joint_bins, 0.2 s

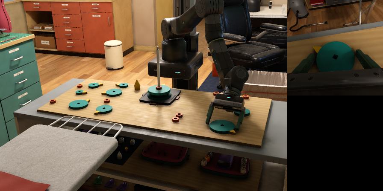R joints -43 73 66 -89 37 -56, 709 420 29, 78 -9 -62, -11 -99 0, 109. Torso joints 498. Base. Camera 1922 642 662, -84 -38 -38, -40 92 -5

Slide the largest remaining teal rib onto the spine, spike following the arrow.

128 128 128 129 128 127 141 128 128 128 128
